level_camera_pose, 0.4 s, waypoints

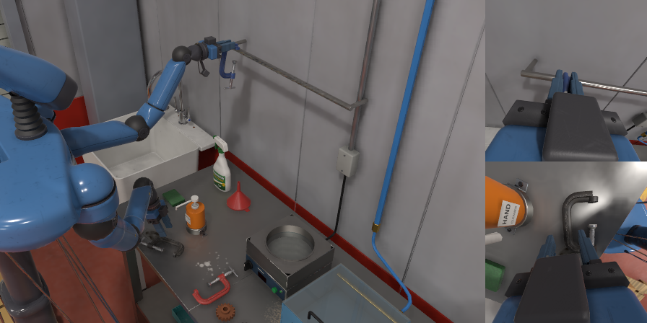R -306 1365 1425, 33 94 -10, -30 0 -95, 46. L -42 704 1793, 79 3 61, 61 -1 -79, 16. Camera 1437, 1 58 81, 100 -1 0
R423841606533594490470500405046 L490676698579503561561499421016

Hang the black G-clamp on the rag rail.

R423844606531594489471499404046 L493676702580503561561499420000
